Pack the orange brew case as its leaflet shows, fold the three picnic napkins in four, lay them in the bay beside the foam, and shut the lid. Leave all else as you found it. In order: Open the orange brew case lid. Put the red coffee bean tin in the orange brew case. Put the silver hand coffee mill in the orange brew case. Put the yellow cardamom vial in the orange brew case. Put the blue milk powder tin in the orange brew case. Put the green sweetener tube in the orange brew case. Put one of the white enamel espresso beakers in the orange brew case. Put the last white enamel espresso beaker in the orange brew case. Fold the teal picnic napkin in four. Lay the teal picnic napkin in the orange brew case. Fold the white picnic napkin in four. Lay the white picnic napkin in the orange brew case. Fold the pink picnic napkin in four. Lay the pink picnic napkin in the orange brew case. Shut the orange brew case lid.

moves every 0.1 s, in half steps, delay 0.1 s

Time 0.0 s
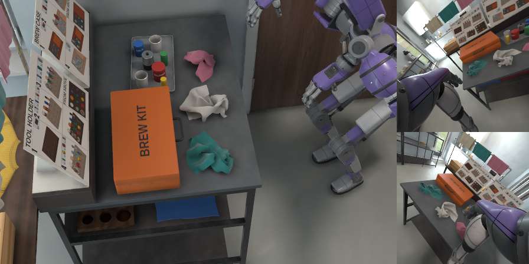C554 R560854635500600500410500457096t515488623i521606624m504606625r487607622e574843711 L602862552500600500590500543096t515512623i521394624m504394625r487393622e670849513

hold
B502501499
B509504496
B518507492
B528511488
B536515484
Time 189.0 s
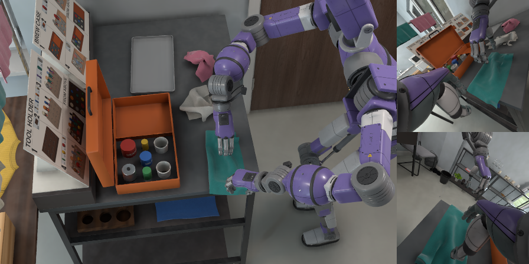C554 R524908532501600500509500400075t515502624i521591626m504592625r487592621e550858621 L535903483491599505586511451031t515476625i521431625m504431625r488430622e616819440

hold
hold
hold
R504534496499502499500t500502500i500499500m500499500r500499500
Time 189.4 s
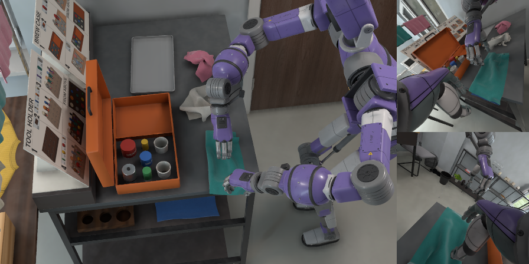C554 R523906530500600500510500400075t515502624i521591626m504592625r487592621e550857619 L534900481493600505584509446031t515476625i521431625m504431625r488430622e616819440

R507568493497502500500t500505500
R508582494497502500500t500501500
R503568497
R500554500
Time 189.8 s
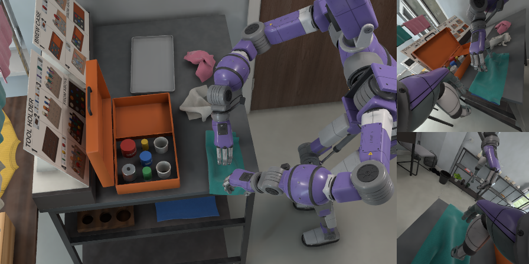C554 R524919528500600498508498400071t515504624i521591626m504591625r487591621e554864617 L534901481493600505584509446031t515476625i521431625m504431625r488430622e616819440

R499542501
R500530500
R501520499
R500510500
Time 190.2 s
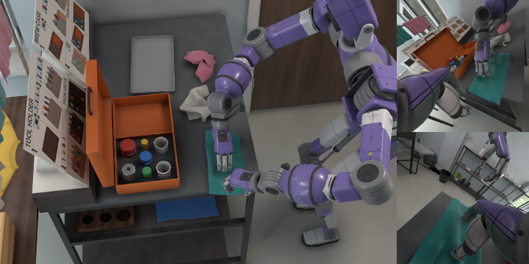C554 R524927529500600498508498400072t515503624i521591626m504591625r487591621e556867616 L534901481493600505584509446031t515476625i521431625m504431625r488430622e616819440

hold
Rt500501500
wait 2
Rt500507500i500495500m500494500r500494500
Rt500512500i500490500m500489500r500488500
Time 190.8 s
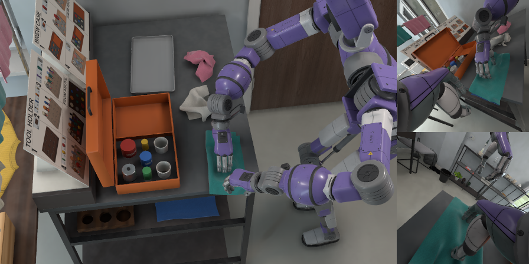C554 R524927528500600498508498400072t515503624i521591626m504591625r487591621e555867616 L534901481493600505584509446031t515476625i521431625m504431625r488430622e616819440

Rt500514500i500489500m500488500r500488500
Rt500513501i500489500m500488500r500489500
Rt501507500i500498500m500499500r500496500
Rt501518498i500492499m500497499r500496500
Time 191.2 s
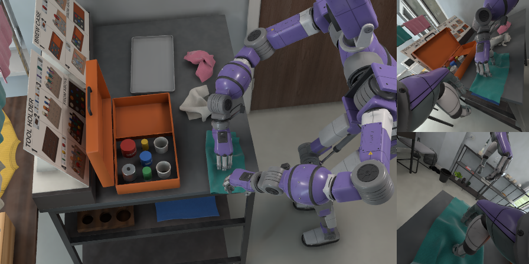C554 R524927529500600498508498400051t515511625i521578626m504577625r487577621e555867616 L534900482493600505584509446031t515476625i521431625m504431625r488430622e616819440

Rt502529494i500487497m500494498r500497500
Rt502531493i499484497m500491498r500496500
Rt502522494i499487497m500490498r500494500
Rt500505500i500494500m500493500r500492500
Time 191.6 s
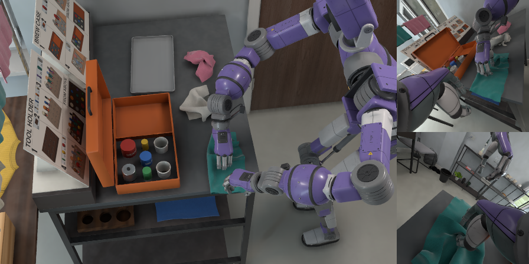C554 R524928529500600498508498400013t516539619i521564623m504571623r487573621e556867616 L534901481493600505584509446031t515476625i521431625m504431625r488430622e616819440

Rt499495503i500499501r500492500
Rt499491504m500497501r500493500
Rt499492503i500502501m500498501r500494500
Rt500494502
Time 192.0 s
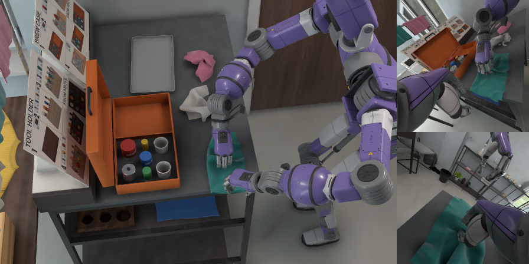C554 R524928529500600498508498400012t516536622i520561624m504565624r487563622e556867616 L534900481493600505584509446031t515476625i521431625m504431625r488430622e616819440

Rt500495502i501502501r500497500
Rr500498500
hold
Rt500496501r500499500
Ri500501501m500500501
R499502504t499491501i500506501m500505501r500507501
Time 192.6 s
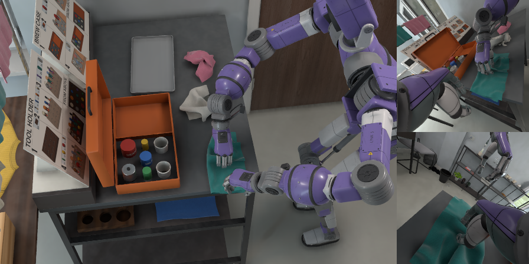C554 R524928528500600498508498400015t516533623i521563625m504564624r487560622e556867616 L534901481493600505584509446031t515476625i521431625m504431625r488430622e616819440

R499504507i500505501r500508500
R499502507t499487501i500511500m500511500r500515500
R500502506t500494501i500504500m500504500r500506499
Rt500488501i500509500m500507500r500508500
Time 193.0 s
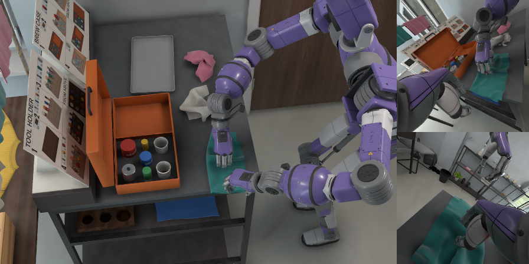C554 R523927530500600498508498400030t515525624i521571625m504571625r487571622e556867617 L534901482493600505584509446031t515476625i521431625m504431625r488430622e616819440

Rt500483501i500510500m500509500r500510500
Rt500475500i500515500m500514500r500514500
Rt501470498i500516500m500517500r500516500
Rt501474497r500512500
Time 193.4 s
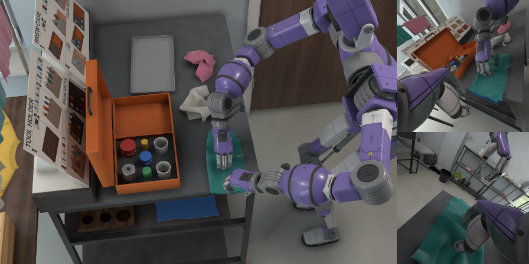C554 R524927530500600498508498400060t515508625i521584626m504583625r487583622e556867617 L534901481493600505584509446031t515476625i521431625m504431625r488430622e616819440

Rt501483497
hold
Rt500508502i500498500m500499500r500498500
Rt500520504i500494500m500496500r500493500
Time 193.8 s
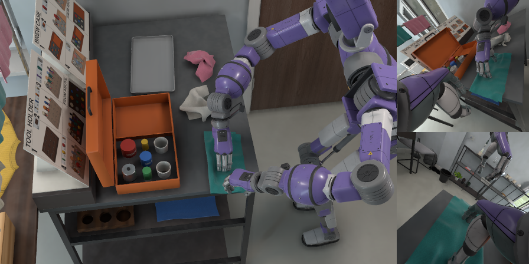C554 R523928530500600498508498400089t516487622i521592625m504591625r487593622e556867617 L534901482493600505584509446031t515476625i521431625m504431625r488430622e616819440

Rt500529504i499489501m500493500
Rt500526501i499489500m500493499
Rt500518500i500494500m500495500r500497500
Rt500494498i500510499m500507500r500506500
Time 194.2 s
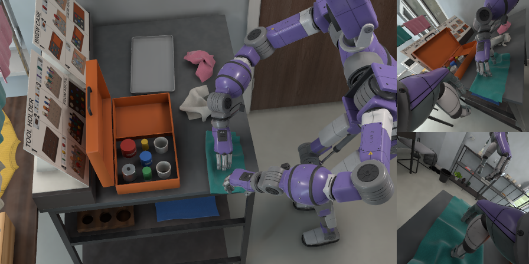C554 R523927530500600498508498400055t515512625i521580626m504584625r487585622e556867617 L534900482492600505584509446031t515476625i521431625m504431625r488430622e616819440

Rt500487499r500507500
Rt500485499
Rt500488499
hold
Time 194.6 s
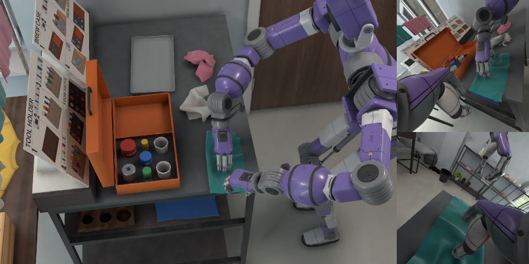C554 R524927530500600498508498400076t515501624i521592625m504592625r487592622e556867617 L534901481493600505584509446031t515476625i521431625m504431625r488430622e616819440

hold
hold
Rt501500500
R500498500t501501500 L503500494
R500480500503500500500t501502500e490484505 L512500470500504500500
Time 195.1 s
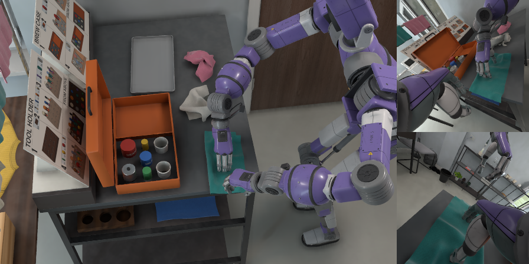C554 R523928530500600498508498400080t515496624i521592625m504592625r487592622e556867617 L534900481493600505584509446031t515476625i521431625m504431625r488430622e617819440

R500462497506500500500t500504500i500496500m500497500r500498500e483474503 L521500443500508500500e549530491
R499456483513500501500t500510500i500490500m500491500r500492500 L529500428500510500500e556532492
R503464470520498502500t499515500i500487500m500488500r500488500 L531502425500510500500e549524497
R503466462523498502500t500514500i500487500m500488500r500488500 L529500425500510500500e537514499
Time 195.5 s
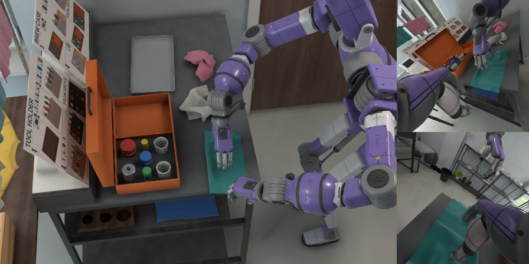C554 R524921528500600504508504400068t515503624i521585625m504587625r487588622e552861613 L538900470493600505581509442031t515476625i521431625m504431625r488430622e627825438

R502468460526500502500t500513500i500489500m500488500r500488500 L529502423499510499500
R502470460526500502500t500510500i500495500m500495500r500495500 L526500426499510499500
R504470460523498502500t500503500i500497500m500495500r500495500 L527500427500510500500
R504470460523498502500t500502500e495452424 L529500425500510500500
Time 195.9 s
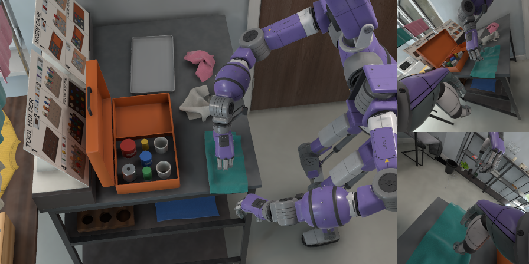C554 R524914521498598522509522403040t515519624i521574625m504575625r487575622e549854598 L544900454493600505577509436031t515476625i521431625m504431625r488430622e632826438

R503472465523500502500t500499500i501500500m500501500e498448427 L526500431500508500500
R501480476514500502500t501509499i500495499m500498499e500464450 L517500456500506500500
Rt500501500i500499500m500499500
Rt500505500i500497500
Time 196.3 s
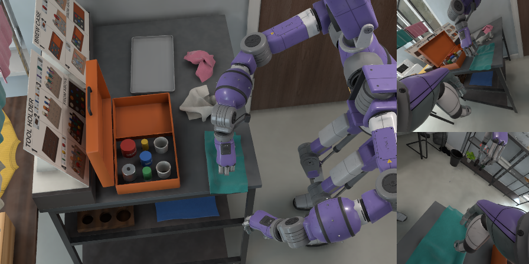C554 R525909515497594534509534406035t516522624i521571625m504573625r487573622e549846588 L549900443493600507573510433031t515476625i521431625m504431625r488430622e633826438

R499500501500500500500t501513498i500493499m500495500
Rt500502500i500499500m500500501
Rt499496501i500503501
Ri500506501
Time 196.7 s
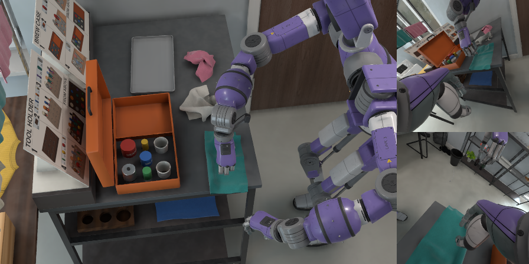C554 R524909515497594534509534406025t516529623i521567625m504570625r487573622e549846588 L549900443493600506573509432031t515476625i521431625m504431625r488430622e633826438

R501500501m500501500 L501500501
R503500503t500498500 L503500503 B502501500
R507500504 L506500503 B504502500
R509500505 L507502504 B505502500
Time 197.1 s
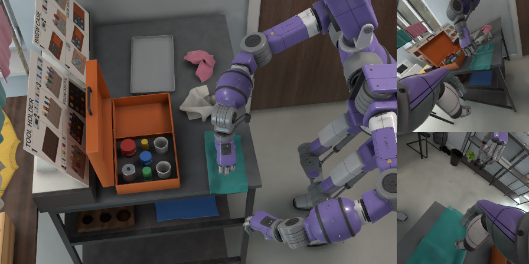C554 R525909515497594534509534406035t515521624i521572625m504572626r487573622e548847589 L549900443493600506573509432031t515476625i521431625m504431625r488430622e633826438

R510500507 L510502507 B506503500
R515500511 L515500511 B507503500
R516500512 L517500511 B508504501
R516502512 L517500511 B509505501
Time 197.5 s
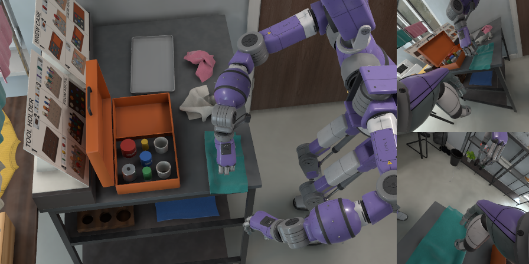C554 R525909515497594534509534406036t515521624i521572625m504572626r487573622e545847591 L549900443493600506573509432031t515476625i521431625m504431625r488430622e634826436

R519500512 L519500512 B511505501
R523500513 L520500513 B512506500
R523502516 L522500515 B513506500
R525502518 L525500518 B514507500
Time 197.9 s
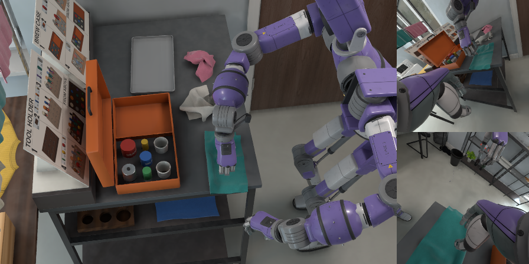C554 R525909515496594534509534406036t515521624i521572625m504572626r487573622e539848592 L549900443493600506573509433031t515476625i521431625m504431625r488430622e634827434

R525500518 L525502518 B514506501
R527500517 L526500519 B515507501
R529500519 L526500519 B515507501
R529500519 L529500519 B516508500
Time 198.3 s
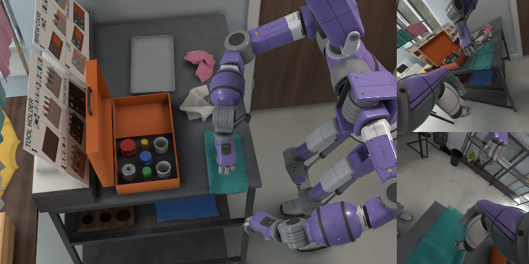C554 R525909515496594534509534406036t515521624i521572625m504572626r487573622e533849594 L549900443493600506574509433031t515476625i521431625m504431625r488430622e635827431

R528500520500502500500 L529500519 B515508500
R529500522e497496524 L530500520 B516508501
R530500520 L528500520500502500500 B516507501
R529500519 L528500520e531504507 B516507501
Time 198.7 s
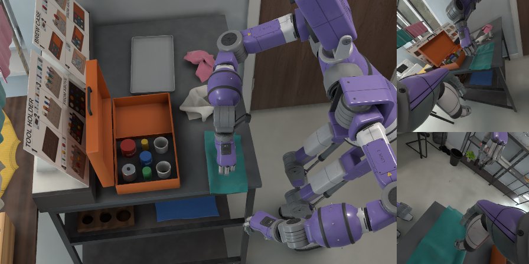C554 R525909515496594534509534406036t515521624i521572625m504572626r487573622e526849595 L549900443493600506574509433031t515476625i521431625m504431625r488430622e635827429

R526502519 L526500519e530506509 B515507500
R528500520 L529500519 B515508500
R527498517 L527500517 B514507500
R527500517 L526500516 B514507501
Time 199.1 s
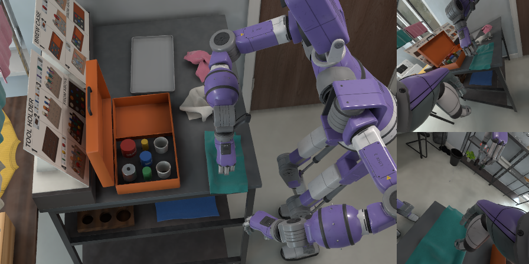C554 R525909515496594534509534406036t515521624i521572625m504572626r487573622e521850595 L549900443493600506573509432031t515476625i521431625m504431625r488430622e636827427

R523500516 L523500516 B513506501
R522500515 L522500515 B512506501
R522500515 L522500515 B512505500
R519500512 L519500512 B511505500
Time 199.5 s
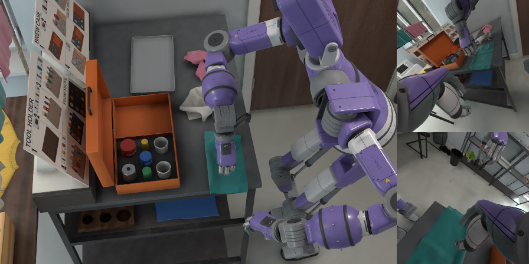C554 R525909515496594534509534406036t515521624i521572625m504572626r487573622e516850595 L549900443493600506573509433031t515476625i521431625m504431625r488430622e636827426

R517500511 L516500512 B509504500
R515500511 L515500511 B508504501
R513500509 L512500508 B507503501
R510500507 L510500507 B506503500
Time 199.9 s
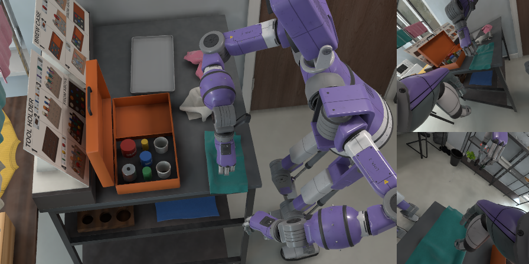C554 R524909515496594534509534406036t515521624i521572625m504572626r487573622e513851595 L549900443493600506573509433031t515476625i521431625m504431625r488430622e635826425

R507500504 L507500504 B504502500
R506500503 L506500503 B503502500
hold
R501500501 L501500501
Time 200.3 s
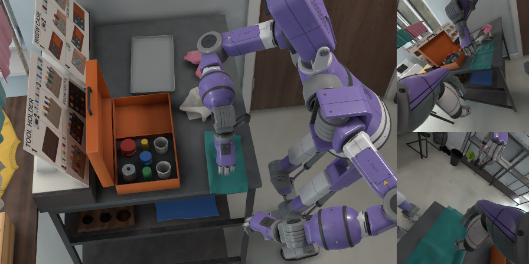C554 R524909515496594534509534406036t515521624i521572625m504572626r487573622e512851594 L549900443493600506573509433031t515476625i521431625m504431625r488430622e635826425

hold
hold
hold
R501502496503500500500m500501500
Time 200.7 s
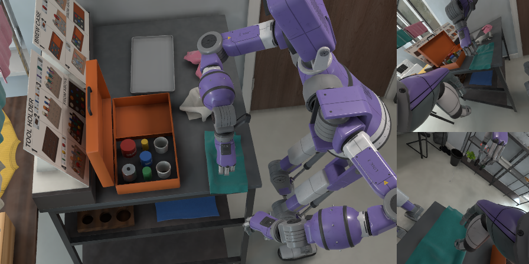C554 R524909515496594534509534406036t515521624i521572625m504572626r487573622e512851594 L549900443493600506573509433031t515476625i521431625m504431625r488430622e635826425

R502508477513500501500t500496500i500504500m500504500r500504500
R504514457523500502500
R505518445528500502500
R505518442528500502500
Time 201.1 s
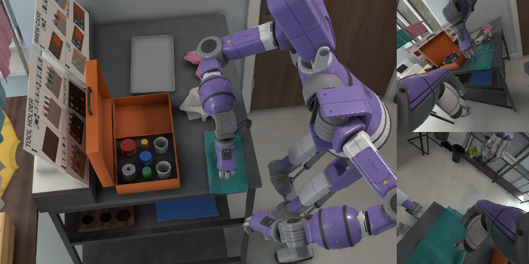C554 R525911510496590544509544411042t515518624i521576625m504576626r487577622e512851580 L549900443493600506573509433031t515476625i521431625m504431625r488430622e635826425

R505518445527500503500e525504394
R505522445528500505500e539518394
R505546450531500505500e559542396
R504566457530500503500e575554406
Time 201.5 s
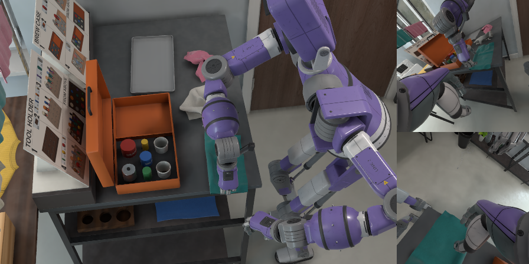C554 R526915499494578562508562422043t515517624i521576625m504576626r487577622e520854558 L549900443493600506573509433031t515476625i521431625m504431625r488430622e635826425

R503564476519500504500e560542439
R501548493
R499538501
R500534503
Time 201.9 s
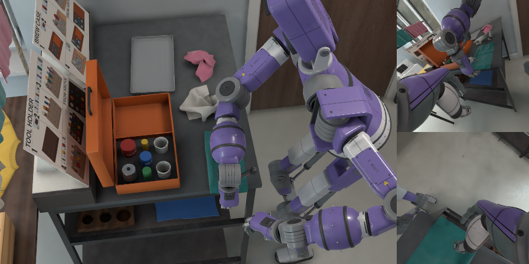C554 R526927495494570571506571430043t515517624i521576625m504576626r487577622e529861550 L549900443493600506573509433031t515476625i521431625m504431625r488430622e635826425

R500524506e510522504
R498512511500500500500e505522513
R498504517
R496500521
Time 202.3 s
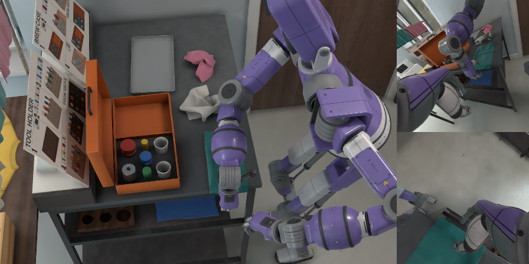C554 R526931497493571571506571430043t515517624i521576625m504576626r487577622e530865552 L549901443493600506573509433031t515476625i521431625m504431625r488430622e635826425

R496498521
R498498520
R499498513
hold
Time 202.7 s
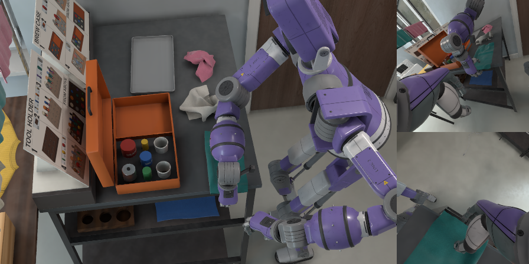C554 R526931501493571570506571429043t515517624i521576625m504576626r487577622e528865556 L549900443493600506573509433031t515476625i521431625m504431625r488430622e635826425

hold
hold
R500494500t500503500i500499500m500499500r500497500
R500486500t501511499i500495499m500497499r500494500
R499484499t500505500i500495500m500495500
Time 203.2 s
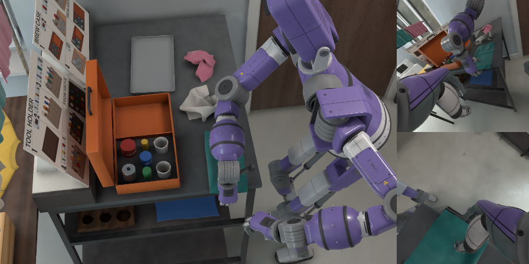C554 R526930501493571570506571430042t515519624i521576625m504576626r487576622e528865556 L549900443493600506573509433031t515476625i521431625m504431625r488430622e635826425

R500484497t500502500i500499500m500498500r500495500
R501486496t501509498i500495499m500496499r500496500
R500486497t500503500i500497500m500496500r500496500
R500488500i500496500m500495500
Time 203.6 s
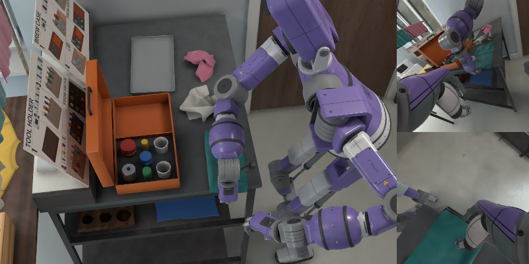C554 R526927501493571570506571430028t516527623i521570625m504571625r487569622e527864556 L549900443493600506573509433031t515476625i521431625m504431625r488430622e635826425

R500490503t499499502i500498501m500496501r500496500
R499492504t499502500i500496500m500499500
R499494507t500503500i500496500m500499499r500496500
R497498509t500504500i500495500m500498499
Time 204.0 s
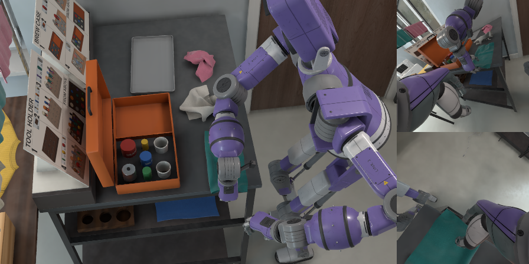C554 R526925501493571570507571429025t515528624i521567625m504571626r487565622e526863557 L549900443493600506573509433031t515476625i521431625m504431625r488430622e635826425

R499502507t500503500i500496500m500497499r500495500
R499504507t500503500i500496500m500498499r500494500
R499506504t500504500i500495500r500494500
R500508503r500494500
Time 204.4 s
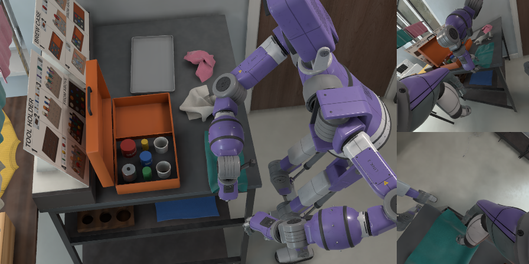C554 R526924501493571570507570429020t515532624i521561625m504573626r487559622e526864557 L549900443493600506573509433031t515476625i521431625m504431625r488430622e635826425

R499508501t500504500i500495500m500499500r500494500
R499508501t500504500i500495500r500494500
R500506500t500504500i500495500r500494500
Rt500504500i500495500r500494499
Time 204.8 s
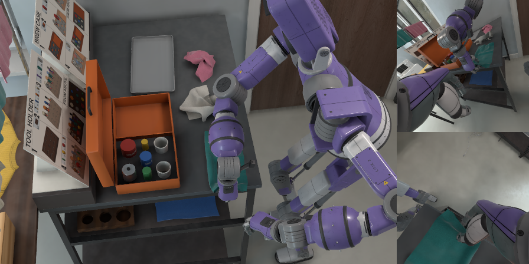C554 R526925501493571570506570429012t515537624i521556625m504571625r487552622e527864557 L549900443493600506573509433031t515476625i521431625m504431625r488430622e635826425

Rt500504500i500495500m500501500
Rt500504500i500495499
Rt500505500i500494498
Rt500507499i500494498
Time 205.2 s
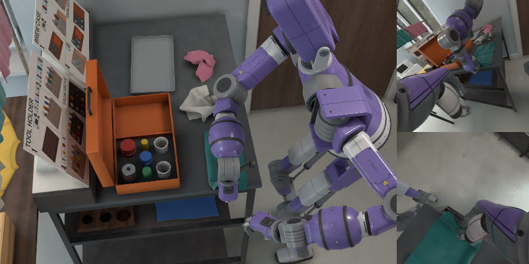C554 R526926501493571570506571430008t515539625i521552626m504572625r487547621e527864557 L549900443493600506573509433031t515476625i521431625m504431625r488430622e635826425

Rt500507499
Rt501511496i499493498m500498500r501509500
R500500500t503522491i498487495m500494499r501508500
Rt504531485i497481492m500491498
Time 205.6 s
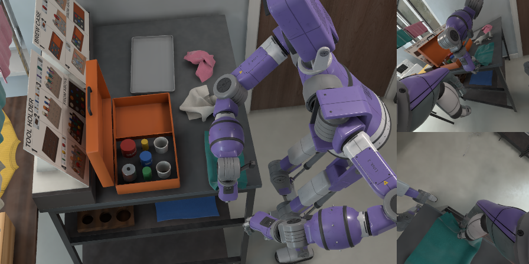C554 R526926501493571570506571430006t514541625i522553626m504572625r487551621e527864557 L549900443493600506573509433031t515476625i521431625m504431625r488430622e635826425

Rt504524489i498484493m500493498
Rt504516494i498487495m500496499
Rt506505499i497491497r500499500
Rt507498502i498495498m500499500
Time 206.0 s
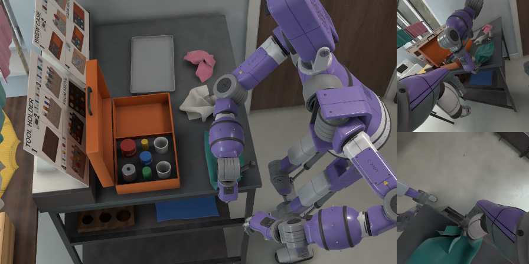C554 R526926501493571570507571429000t508552621i522550626m504570625r488555621e527864557 L549900443493600506573509433031t515476625i521431625m504431625r488430622e635826425

hold
Rt508500501
hold
hold
